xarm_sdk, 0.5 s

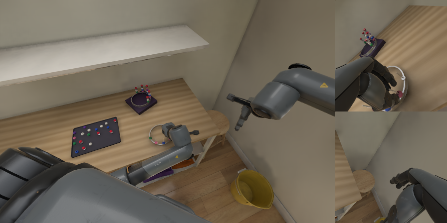R 520 -144 1073, 0 0 -100, 96 -28 0, 96, tips 17 -13 122, 29 106 123, 6 107 125, -18 107 121. L 450 140 844, -4 3 -100, -72 -70 0, 16, tips 16 -30 124, 25 -63 125, 6 -62 125, -13 -41 60. Camera 121 28 1500, 58 23 -78, 36 -93 0
right.set_servo_cartesian([520.2, -144.2, 1073.4, -179.9, -0.1, 73.9])
right.set_gripper_position(850)
right.move_thumb(16.9, -12.7, 121.9)
right.move_index(29.1, 106.0, 123.5)
right.move_middle(5.6, 107.0, 124.6)
right.move_ring(-18.0, 106.8, 121.1)
left.set_servo_cartesian([450.3, 140.3, 844.4, 179.8, 3.0, -45.9])
left.set_gripper_position(144)
left.move_thumb(16.1, -29.8, 123.9)
left.move_index(24.9, -62.9, 124.8)
left.move_middle(5.6, -62.2, 125.2)
left.move_ring(-13.3, -41.1, 59.9)

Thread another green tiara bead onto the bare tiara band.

right.set_servo_cartesian([520.0, -144.1, 1073.5, -179.9, -0.1, 73.9])
left.set_servo_cartesian([429.8, 208.3, 890.9, 179.4, 3.0, -55.0])
left.set_gripper_position(203)
left.move_thumb(17.1, -26.8, 123.9)
left.move_index(25.7, -65.8, 124.8)
left.move_middle(5.6, -66.8, 125.2)
left.move_ring(-13.3, -39.8, 66.0)
